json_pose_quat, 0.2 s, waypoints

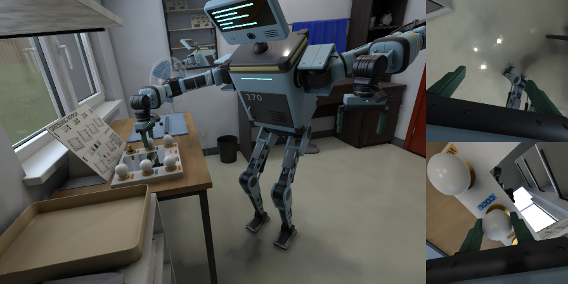R 595 -359 67, 0 0 -100, 87 50 0, 49. L 237 460 172, -1 1 -100, 41 -91 -1, 110. Base. Camera 1096 605 474, -65 -66 -39, -68 73 -9
{"right": {"position": [0.595, -0.359, 0.067], "rotation": [0.002, -0.501, -0.865, 0.000], "gripper": 0.049}, "left": {"position": [0.237, 0.460, 0.172], "rotation": [0.004, -0.978, -0.211, 0.004], "gripper": 0.110}, "base": [0.000, 0.000, 0.000]}

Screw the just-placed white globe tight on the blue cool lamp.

{"right": {"position": [0.595, -0.360, 0.067], "rotation": [0.001, -0.689, -0.725, 0.004], "gripper": 0.044}}
